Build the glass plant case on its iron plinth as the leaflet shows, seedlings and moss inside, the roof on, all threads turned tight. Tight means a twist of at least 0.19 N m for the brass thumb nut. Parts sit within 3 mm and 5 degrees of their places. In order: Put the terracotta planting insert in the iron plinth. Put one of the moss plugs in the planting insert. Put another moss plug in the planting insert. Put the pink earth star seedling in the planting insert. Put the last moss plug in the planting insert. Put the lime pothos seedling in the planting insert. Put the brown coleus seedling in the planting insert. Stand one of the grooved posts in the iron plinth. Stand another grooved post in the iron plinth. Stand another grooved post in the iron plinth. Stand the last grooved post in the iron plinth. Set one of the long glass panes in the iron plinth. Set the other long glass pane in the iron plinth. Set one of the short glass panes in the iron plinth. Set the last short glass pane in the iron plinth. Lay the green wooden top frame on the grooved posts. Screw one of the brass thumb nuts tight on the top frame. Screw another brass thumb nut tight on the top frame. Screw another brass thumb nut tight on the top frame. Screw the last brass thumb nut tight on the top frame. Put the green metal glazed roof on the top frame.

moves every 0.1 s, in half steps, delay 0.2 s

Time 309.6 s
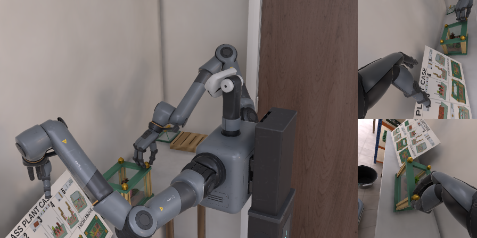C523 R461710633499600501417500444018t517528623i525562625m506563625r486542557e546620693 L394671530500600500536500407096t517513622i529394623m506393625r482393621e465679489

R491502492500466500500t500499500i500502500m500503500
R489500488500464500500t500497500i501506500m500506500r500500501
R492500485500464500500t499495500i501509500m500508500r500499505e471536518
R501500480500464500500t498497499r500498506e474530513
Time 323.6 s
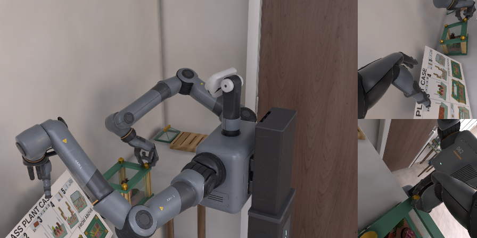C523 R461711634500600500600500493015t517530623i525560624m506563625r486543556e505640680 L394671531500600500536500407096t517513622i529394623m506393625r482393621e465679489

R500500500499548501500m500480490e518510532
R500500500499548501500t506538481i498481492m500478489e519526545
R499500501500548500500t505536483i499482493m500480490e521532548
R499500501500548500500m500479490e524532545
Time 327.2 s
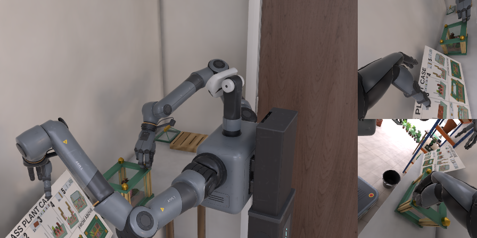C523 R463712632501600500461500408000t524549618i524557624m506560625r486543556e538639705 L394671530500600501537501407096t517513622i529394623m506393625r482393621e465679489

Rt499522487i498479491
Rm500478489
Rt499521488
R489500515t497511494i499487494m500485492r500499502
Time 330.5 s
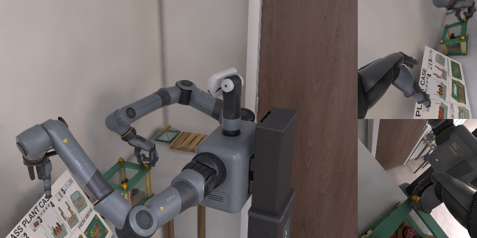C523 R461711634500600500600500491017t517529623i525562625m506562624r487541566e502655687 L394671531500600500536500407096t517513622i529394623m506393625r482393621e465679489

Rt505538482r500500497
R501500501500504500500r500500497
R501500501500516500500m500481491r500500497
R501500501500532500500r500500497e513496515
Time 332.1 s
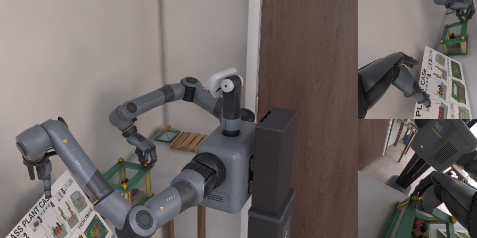C523 R461712634500600500587500451015t512530623i525560624m506563625r486543556e508654693 L394671531500600500536500407096t517513622i529394623m506393625r482393621e465679489

Rt500499500i500501500m500501500
Rt500499500i500501500m500501500
R500500500t501498500i500502500m500502500
Rt501498500i500502500m500502500
Rt502494500i501507500m500506500r500499502
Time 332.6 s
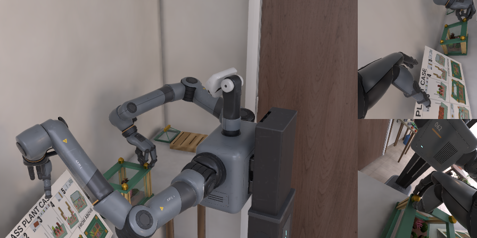C523 R461711634500600500587500450021t512528623i525563625m506566625r486543556e508654693 L394671531500600500536500407096t517513622i529394623m506393625r482393621e465679489

Rt503494500i501510500m500507500r500498506
Rt504496501i501508500m500504500r500497507
Ri500503500r500498506
Rr500500505
hold
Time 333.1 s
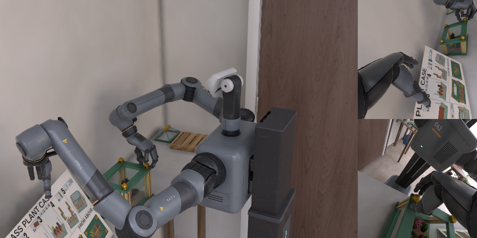C523 R461712634500600500587500450034t515522623i526572625m506572625r487540562e508654693 L394671531500600500536500407096t517513622i529394623m506393625r482393621e465679489

hold
Rr500500501
R500494500
R501480501e503486497
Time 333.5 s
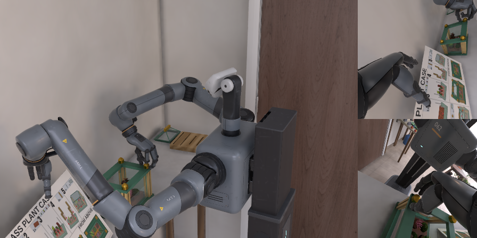C523 R461712634500600500587500450033t516522624i526571624m506572625r487541566e508654693 L394671531500600500536500407096t517513622i529394623m506393625r482393621e465679489

R501466507500504500500e508480501
R503458524500514500500e522480513
R504456544500526500500
R508474573500542500500t501500500
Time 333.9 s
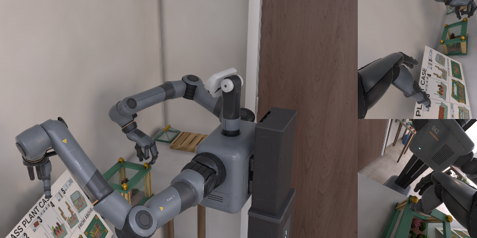C523 R462705637500600500584500446033t516522624i526571624m506572625r487540566e511651694 L394671530500600500536500407096t517513622i529394623m506393625r482393621e465679489

R511496594500554500500e576500555
R514512606499560499500e588500553
R513518608500562500500e589504546
R512520607500564500500e588508539
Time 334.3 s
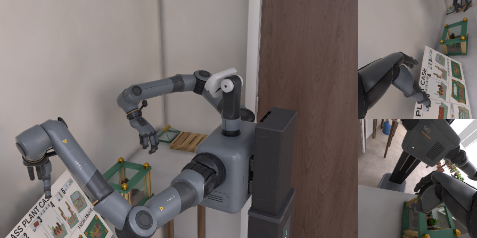C523 R464703656499600500558500419033t517522624i526571624m506572625r487540566e527650705 L394671531500600500536500407096t517513622i529394623m506393625r482393621e465679489

R511520608500564500500e583508530
R512520610500564500500e579508523
R512522610500562500500e576508516
R512522610500562500500e569508511
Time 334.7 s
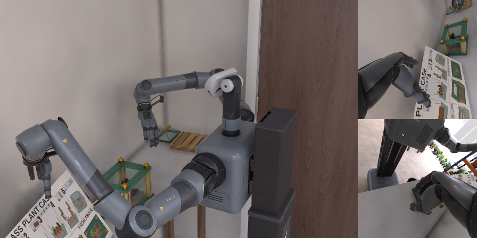C523 R467708683500600500506500400033t517522624i526571624m506572625r487540566e546651713 L394671531500600500536500407096t517513622i529394623m506393625r482393621e465679489

R511520608500564500500e562506506
R512520607500564500500
R512520610501562501500
R512522610503562500500
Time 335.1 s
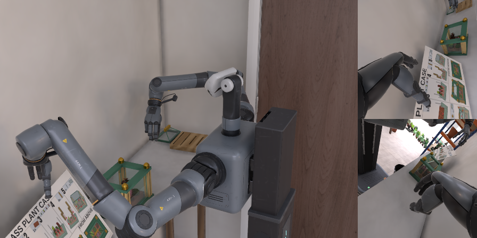C523 R469712704500600500464500407033t517522624i526571624m506572625r487540566e560653714 L394671531500600500536500407096t517513622i529394623m506393625r482393621e465679489

R511522608501564499500
R511520608500564500500
R511520608501564501500
R513522608501564501500e514498498
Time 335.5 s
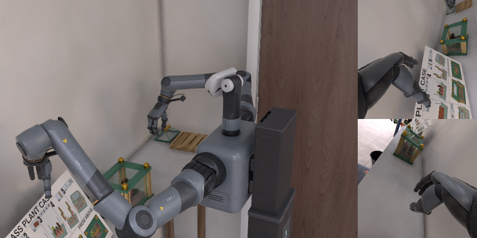C523 R472717728500600500425500434033t517522624i526571624m506572625r487540566e568655714 L394671531500600500536500407096t517513622i529394623m506393625r482393621e465679489

R512522610501564501500
R509520610501564501500
R511522608500562500500
R511522608501562499500
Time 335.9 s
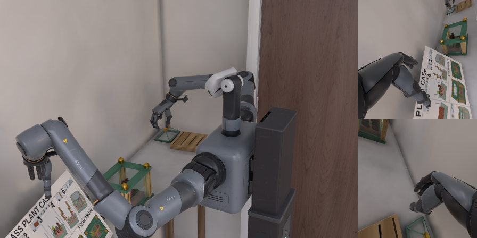C523 R476722756500600499401500484033t517522624i526571624m506572625r487540566e571656714 L394671531500600500536500407096t517513622i529394623m506393625r482393621e465679489

R509522607503562500500
R508522600503560500500
R506524585501552501500
R503522561501536501500e471504504
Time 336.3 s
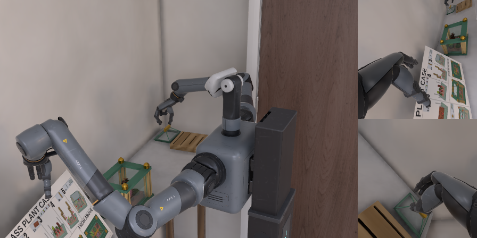C523 R478727776501600500403501524033t517522624i526571624m506572625r487540566e567658715 L394671531500600500536500407096t517513622i529394623m506393625r482393621e465679489

R502518536501520499500
R499508514501510499500
hold
hold
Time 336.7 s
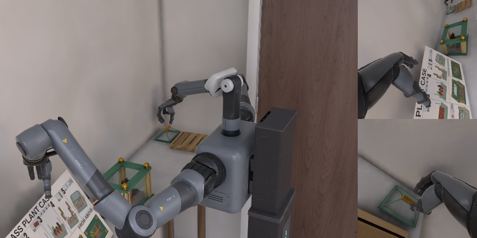C523 R479730785500600499409501542033t517522624i526571624m506572625r487540566e562659716 L394671531500600500536500407096t517513622i529394623m506393625r482393621e465679489

hold
R499510499503498500500t500503500i500498500m500498500
R500522497t500506499m500497499
R503532497t500502500m500498500
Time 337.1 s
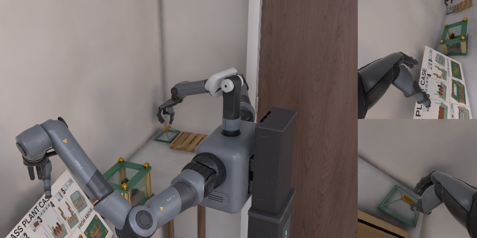C523 R479731785500600501409500542033t517522624i526571625m506571625r487540566e562659716 L394671531500600500536500407096t517513622i529394623m506393625r482393621e465679489

R503536497500498500500m500499500
R501530499
R500520500
R500510500
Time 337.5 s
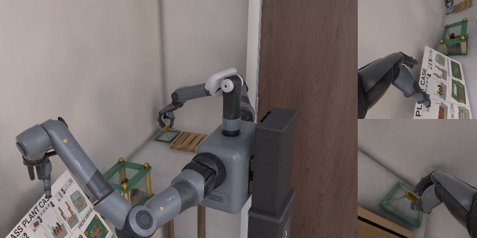C523 R480738785500600501409500541028t517525624i526569624m506569625r487540566e562661716 L394671531500600500536500407096t517513622i529394623m506393625r482393621e465679489

hold
hold
Rt500503500i500498500m500497500
Rt500506500i500496500m500495500
Ri500496500m500495500
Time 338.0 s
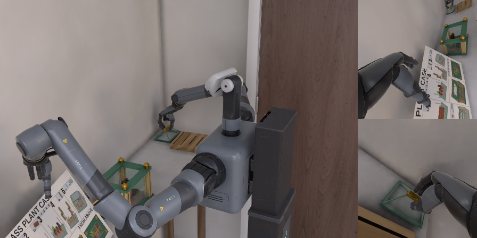C523 R480739785500600501409500541028t517525624i526569624m506569625r487540566e561662716 L394671531500600500536500407096t517513622i529394623m506393625r482393621e465679489

Rt500505500i500496500m500495500
Rt500505500i500496500m500495500
Rt500505500i500496500m500495500
Rt500500499i500495500m500495500
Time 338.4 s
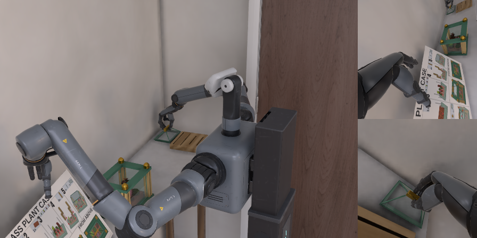C523 R480739785500600501409500541016t517531624i525564625m506562625r487540566e561662716 L394671531500600500536500407096t517513622i529394623m506393625r482393621e465679489

Ri500495500m500494500
Ri500495500m500500499
Ri500495500
Ri500499500m500498499
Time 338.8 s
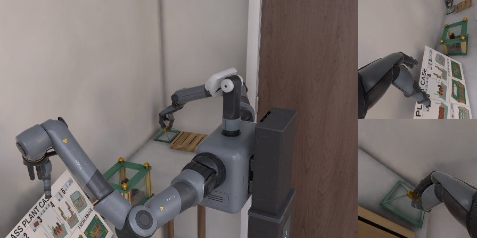C523 R479739785500600501409500541012t517530623i525559625m506558625r487540566e561662716 L394671531500600500536500407096t517513622i529394623m506393625r482393621e465679489

Rt501508498i500497498m500493498r500500499
Rt501516496i499493497m500490497r500500497
Rt502520494i499490496m500490496
Ri499491497r500500497
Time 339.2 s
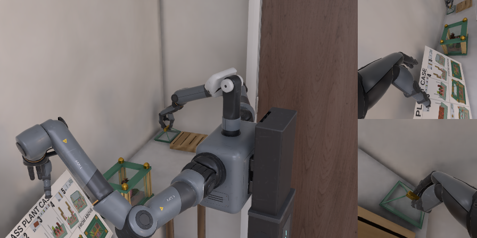C523 R479739785500600501409500541010t517531623i524558624m506557624r487540565e561662716 L394671531500600500536500407096t517513622i529394623m506393625r482393621e465679489

Rm500490496r500500497
R500500500
Rr500500497
hold
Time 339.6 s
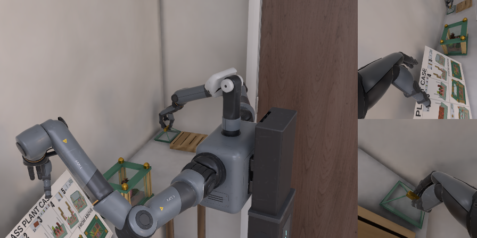C523 R479739785500600501409500541009t517532623i524557624m506557625r487540561e561662716 L394671531500600500536500407096t517513622i529394623m506393625r482393621e465679489

R500498500r500500497
R499480499
R498460494
R493440474m500490495r500501499
R490430450
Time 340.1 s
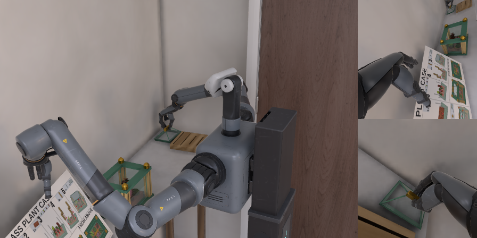C523 R479737785501600501409500541009t517532623i524557624m506557625r487540558e563660716 L394671531500600500536500407096t517513622i529394623m506393625r482393621e465679489

R483438421
R476452401r500501499
R472462391e536480487
R471466386
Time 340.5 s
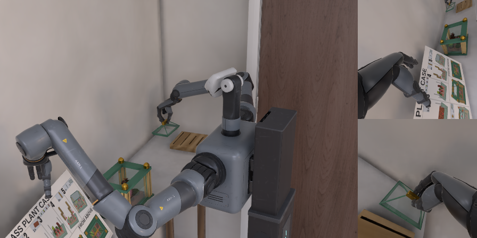C523 R475723769500600501409500541009t517532623i524557624m506556625r487542557e572655713 L394671531500600500536500407096t517513622i529394623m506393625r482393621e465679489

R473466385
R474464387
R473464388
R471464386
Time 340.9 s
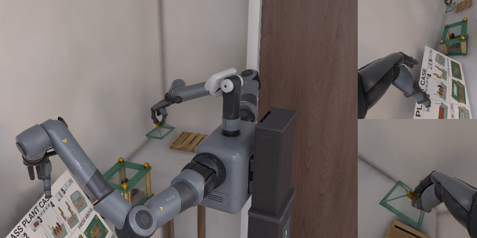C523 R470717747500600502409500541009t517532623i524557624m506556625r487542557e578653711 L394671531500600500536500407096t517513622i529394623m506393625r482393621e465679489

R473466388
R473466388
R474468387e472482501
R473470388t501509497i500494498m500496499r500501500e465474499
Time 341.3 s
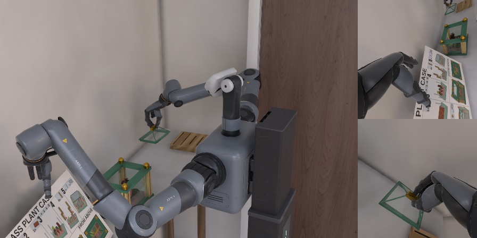C523 R463709722500600502409499541000t518542621i524553623m506550622r487542557e576651711 L394671531500600500536500407096t517513622i529394623m506393625r482393621e465679489

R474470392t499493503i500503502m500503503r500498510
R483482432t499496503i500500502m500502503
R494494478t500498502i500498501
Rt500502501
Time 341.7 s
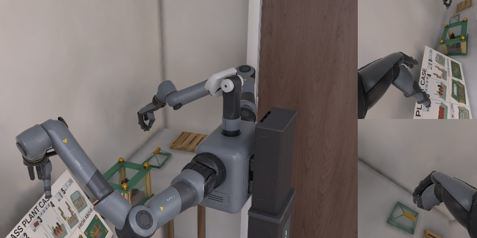C523 R457702698500600501409499541000t517540622i524554624m506550623r487541561e568646711 L394671531500600500536500407096t517513622i529394623m506393625r482393621e465679489

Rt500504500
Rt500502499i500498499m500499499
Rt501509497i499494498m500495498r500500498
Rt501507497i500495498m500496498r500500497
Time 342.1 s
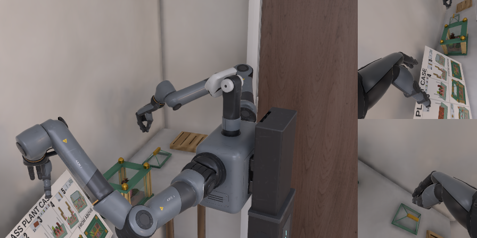C523 R457702698500600501409500541000t517540624i524552625m506551624r487540567e568646711 L394671531500600500536500407096t517513622i529394623m506393625r482393621e465679489

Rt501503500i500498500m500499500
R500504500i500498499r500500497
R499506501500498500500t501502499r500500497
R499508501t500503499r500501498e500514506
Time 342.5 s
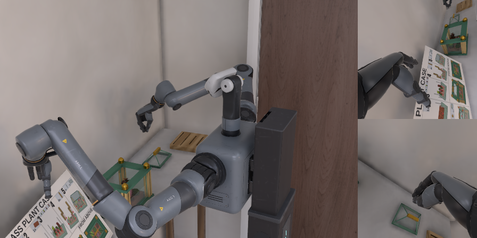C523 R457702698500600501409500541000t517540623i524552625m506550624r487540564e568646711 L394671531500600500536500407096t517513622i529394623m506393625r482393621e465679489

R497512503497496500500e499522508
R498516504497496500500e499524508
R500516506497496500500e502524509
R501518507t501503499e502526509
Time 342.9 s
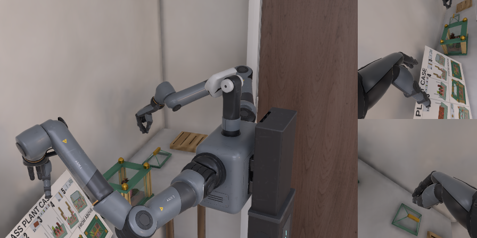C523 R456704698500600500408500539000t516540623i524552624m506550624r487541561e568650712 L394671531500600500536500407096t517513622i529394623m506393625r482393621e465679489

R501520510499496501500e505528509
R503520513499496501500e509528508
R505520517e509530508
R506522519499498501500e511534506
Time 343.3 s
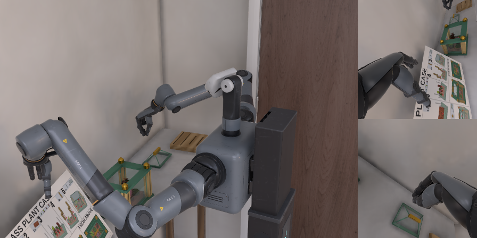C523 R457708700500600499407501537000t517540623i524552624m506550624r487541561e569656714 L394671531500600500536500407096t517513622i529394623m506393625r482393621e465679489

R510522520e515534505
R513520523e517532504
R514520525e518528502
R515520526e520528501
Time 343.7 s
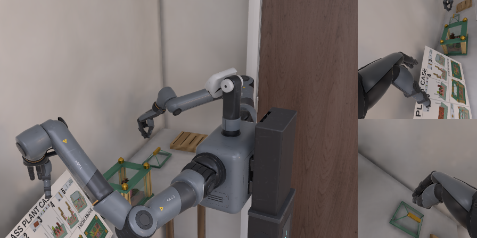C523 R459714705500600498407500536000t517540623i524552624m506550624r487541561e572663716 L394671531500600500536500407096t517513622i529394623m506393625r482393621e465679489

R517518528e520520498
R518516527e519516497
R517514525503502500500e520520498
R517512525e517520498
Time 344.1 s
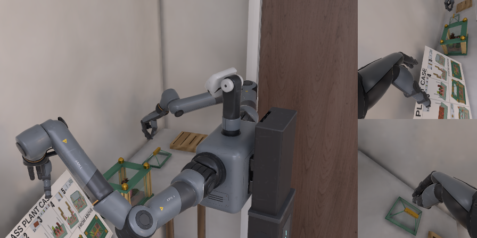C523 R462717710500600498407500536000t517540623i524552624m506550624r487541561e576668715 L394671531500600500536500407096t517513622i529394623m506393625r482393621e465679489

R516510521501502499500e514514498
R515510516501502499500e513506497
R510506515e511508498
R509504510e509506498
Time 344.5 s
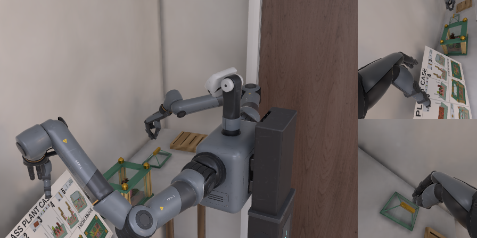C523 R466720716500600500407500537000t517540623i524552624m506550624r487541561e580671715 L394671531500600500536500407096t517513622i529394623m506393625r482393621e465679489

R505502506
hold
hold
hold
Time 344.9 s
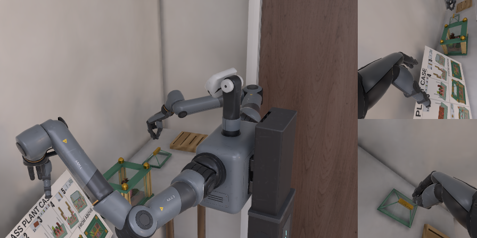C523 R467721717500600500407500537000t517540623i524552624m506550624r487541561e581672714 L394671531500600500536500407096t517513622i529394623m506393625r482393621e465679489

R500520500500502500500
R501538499t500499500i500502500m500503500r500500501
R501546499t500491501i501510501m500512501r500499503
R500540500t500485500i501516500m500515500r500499505
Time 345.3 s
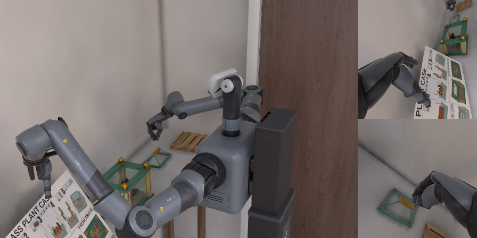C523 R467725717500600500407500538000t517540623i524552624m506550624r487541562e581674715 L394671531500600500536500407096t517513622i529394623m506393625r482393621e465679489

R500526500t500486500i501515500m500516500
R500508500
hold
hold
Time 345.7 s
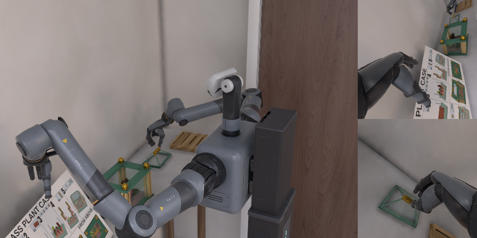C523 R467731717500600500407500538026t517526623i525568625m506568624r487540566e581676715 L394671531500600500536500407096t517513622i529394623m506393625r482393621e465679489

R503508500503500500500
R503520500
R503530500
R501536501
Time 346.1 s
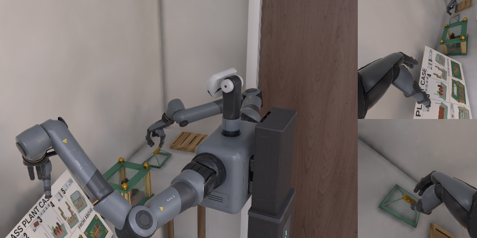C523 R468733717500600501407500538028t517525623i526569625m506569624r487540566e581677715 L394671531500600500536500407096t517513622i529394623m506393625r482393621e465679489

R500530500
R500520500500502500500
hold
R501502499
